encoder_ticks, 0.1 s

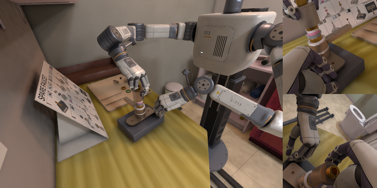R joints 94 19 -90 67 127 -76 -64, 574 -2 1040, -1 0 -100, -32 95 1, 39, tips 15 20 124, 23 75 125, 6 74 125, -10 43 56, -22 42 51. L joints 36 39 -58 127 20 -61 68, 479 20 913, 14 -44 -89, -95 21 -25, 5, tips 15 -37 124, 21 -57 125, 4 -57 126, -13 -57 121, -28 -59 109. Torso joints 690. Base. Camera 781 407 1314, -40 -74 -54, -86 51 -6
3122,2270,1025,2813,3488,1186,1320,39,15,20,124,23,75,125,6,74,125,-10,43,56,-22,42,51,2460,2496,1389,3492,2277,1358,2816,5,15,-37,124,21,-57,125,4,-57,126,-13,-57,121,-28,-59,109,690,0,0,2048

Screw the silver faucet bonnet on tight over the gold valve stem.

3116,2267,1025,2808,3485,1189,1316,24,18,48,116,22,60,122,6,61,121,-10,43,56,-21,41,51,2455,2498,1386,3480,2285,1368,2815,5,15,-37,125,21,-57,126,4,-57,126,-14,-60,123,-28,-59,109,690,0,0,2048
